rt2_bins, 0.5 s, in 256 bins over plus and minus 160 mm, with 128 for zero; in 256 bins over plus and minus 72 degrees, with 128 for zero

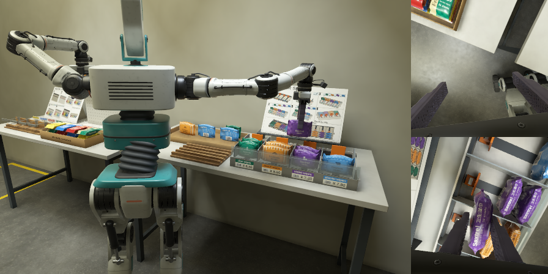R 102 -757 205, 0 0 -100, -95 30 0, 40. L 396 332 292, 0 0 -100, 0 -100 0, 128. Base. Camera -1118 -205 531, 95 -8 -30, -7 -100 2

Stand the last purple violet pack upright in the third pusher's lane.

0 102 96 129 128 128 108 180 128 128 128 128 128 128 0 128 128 128
